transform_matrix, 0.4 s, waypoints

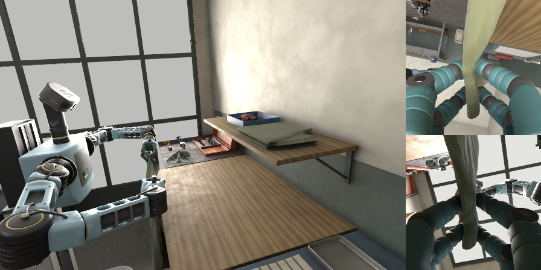R 386 -168 193, -5 98 -20, -98 -1 19, 0, tips 20 -8 132, 19 8 133, -19 1 130, -19 -13 130. L 388 165 192, -10 -90 -42, 98 -2 -19, 0, tips 19 5 132, 19 -8 132, -19 -8 133, -19 8 133. Base. Camera 402 -990 589, 24 94 -25, 96 -27 -8
right matrix: -0.187 -0.981 -0.046 0.386 -0.210 -0.006 0.978 -0.168 -0.960 0.193 -0.205 0.193; gripper: 0.000; thumb: 0.020 -0.008 0.132; index: 0.019 0.008 0.133; middle: -0.019 0.001 0.130; ring: -0.019 -0.013 0.130
left matrix: -0.168 0.981 -0.099 0.388 0.436 -0.016 -0.900 0.165 -0.884 -0.194 -0.424 0.192; gripper: 0.000; thumb: 0.019 0.005 0.132; index: 0.019 -0.008 0.132; middle: -0.019 -0.008 0.133; ring: -0.019 0.008 0.133
base: 0.000 0.000 0.000

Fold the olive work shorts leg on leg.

right matrix: -0.347 -0.936 -0.067 0.423 -0.205 0.006 0.979 -0.169 -0.915 0.353 -0.193 0.168; thumb: 0.019 0.016 0.118; index: 0.019 -0.028 0.108; middle: -0.019 -0.028 0.109; ring: -0.019 0.018 0.112
left matrix: -0.310 0.937 -0.162 0.424 0.438 -0.011 -0.899 0.166 -0.844 -0.350 -0.407 0.168; thumb: 0.018 -0.020 0.117; index: 0.019 0.027 0.108; middle: -0.019 0.029 0.107; ring: -0.019 -0.028 0.107
